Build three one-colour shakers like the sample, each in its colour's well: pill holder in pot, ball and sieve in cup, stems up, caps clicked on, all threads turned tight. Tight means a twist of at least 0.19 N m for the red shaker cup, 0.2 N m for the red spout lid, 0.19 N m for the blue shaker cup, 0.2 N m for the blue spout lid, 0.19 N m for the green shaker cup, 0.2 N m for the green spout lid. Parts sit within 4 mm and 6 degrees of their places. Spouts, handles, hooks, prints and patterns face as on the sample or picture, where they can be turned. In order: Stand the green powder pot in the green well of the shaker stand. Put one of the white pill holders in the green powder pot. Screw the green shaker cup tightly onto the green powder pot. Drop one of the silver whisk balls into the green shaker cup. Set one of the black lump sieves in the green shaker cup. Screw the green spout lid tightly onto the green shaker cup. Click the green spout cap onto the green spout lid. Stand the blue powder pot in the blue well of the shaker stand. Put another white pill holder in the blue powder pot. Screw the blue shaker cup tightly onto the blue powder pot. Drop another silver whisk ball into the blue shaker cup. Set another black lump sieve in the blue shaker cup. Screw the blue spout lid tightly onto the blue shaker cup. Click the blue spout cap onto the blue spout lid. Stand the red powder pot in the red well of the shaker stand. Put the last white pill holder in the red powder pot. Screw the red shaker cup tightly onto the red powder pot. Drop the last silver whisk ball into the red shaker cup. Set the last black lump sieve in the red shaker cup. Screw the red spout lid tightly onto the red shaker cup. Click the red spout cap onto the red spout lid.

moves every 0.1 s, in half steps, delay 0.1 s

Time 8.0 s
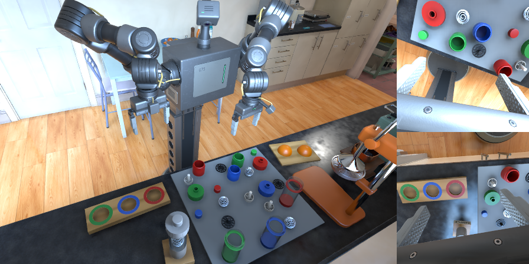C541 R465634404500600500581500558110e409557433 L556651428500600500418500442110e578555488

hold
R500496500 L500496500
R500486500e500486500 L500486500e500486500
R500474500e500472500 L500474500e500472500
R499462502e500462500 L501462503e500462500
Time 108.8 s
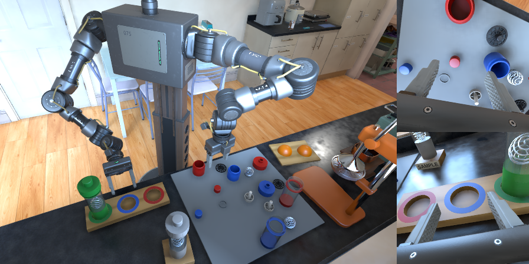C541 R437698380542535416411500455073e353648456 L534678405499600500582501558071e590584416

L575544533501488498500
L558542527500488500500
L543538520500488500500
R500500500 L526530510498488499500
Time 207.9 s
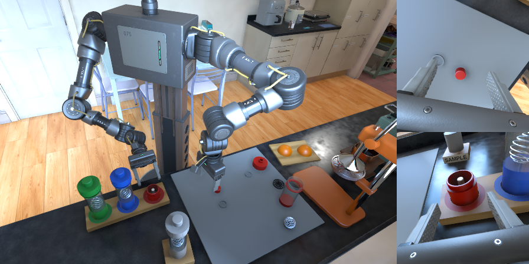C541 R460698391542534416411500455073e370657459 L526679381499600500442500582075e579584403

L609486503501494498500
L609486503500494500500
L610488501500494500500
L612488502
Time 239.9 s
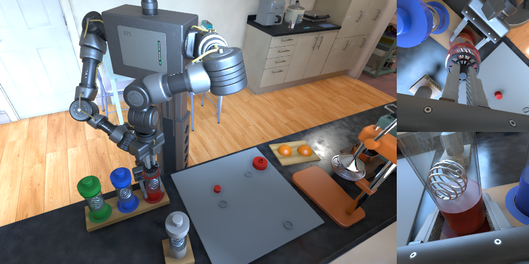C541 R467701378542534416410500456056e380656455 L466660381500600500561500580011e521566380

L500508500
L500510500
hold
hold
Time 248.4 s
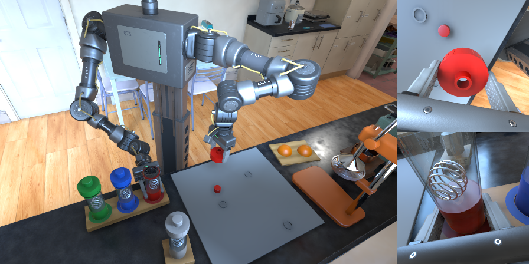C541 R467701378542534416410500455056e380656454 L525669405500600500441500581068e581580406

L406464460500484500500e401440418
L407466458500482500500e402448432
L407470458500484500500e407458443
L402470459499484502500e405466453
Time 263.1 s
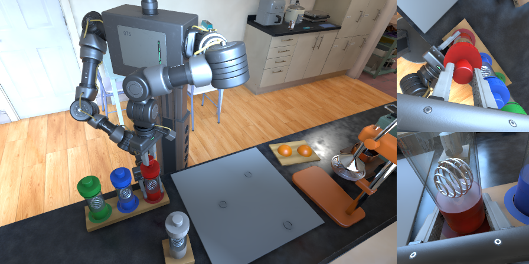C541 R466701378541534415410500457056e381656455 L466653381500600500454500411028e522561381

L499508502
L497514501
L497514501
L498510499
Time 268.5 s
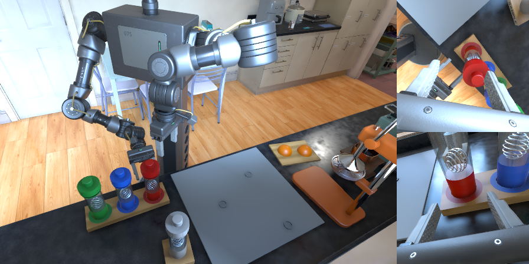C541 R457696397541534415410500457073e367659462 L482641386500600500454500411070e539550388

hold
hold
hold
hold
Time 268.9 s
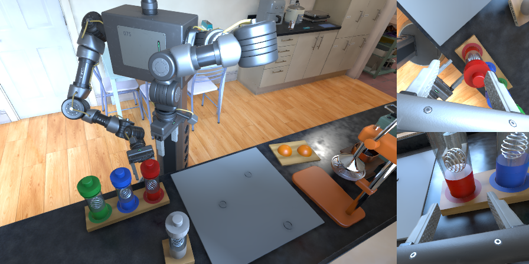C541 R457696397541534415410500457073e367659462 L482641386500600500454500411070e539550388

hold
hold
hold
hold
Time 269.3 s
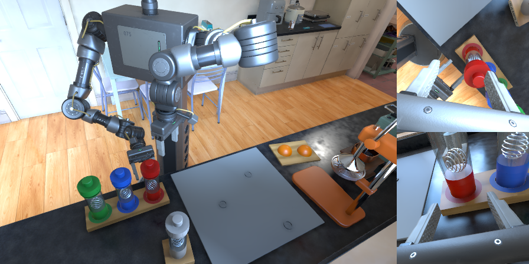C541 R457696397541534415410500457073e367659462 L482641386500600500454500411070e539550388

hold
hold
L500500500
hold
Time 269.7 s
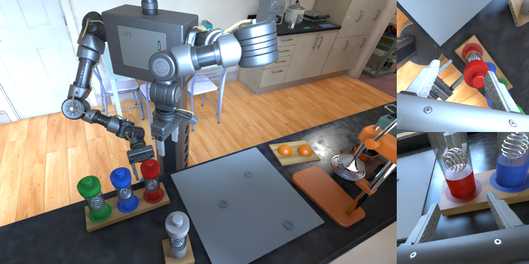C541 R457696397541534415410500457073e367659462 L482641386500600500454500411070e539550388

hold
hold
hold
hold
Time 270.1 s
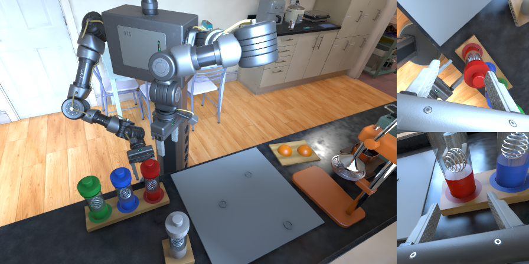C541 R457696397541534415410500457073e367659462 L482641386500600500454500411070e539550387

done
